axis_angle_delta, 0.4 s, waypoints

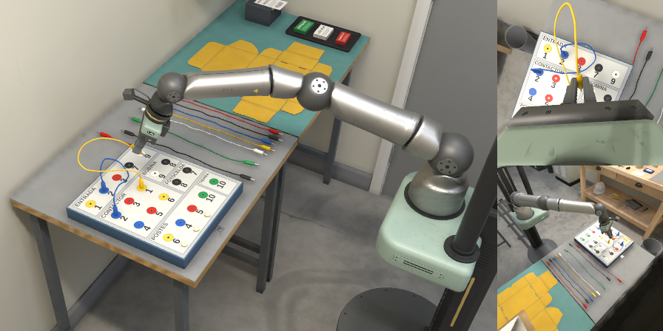R 797 301 163, 40 19 -90, 43 -90 0, 11. Camera -1 1363 1284, 30 -68 -67, -89 -45 6

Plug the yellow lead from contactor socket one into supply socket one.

position: 4.4 10.4 0.7; rotation: 0.42 -0.91 -0.02 27.1; gripper: 0.0
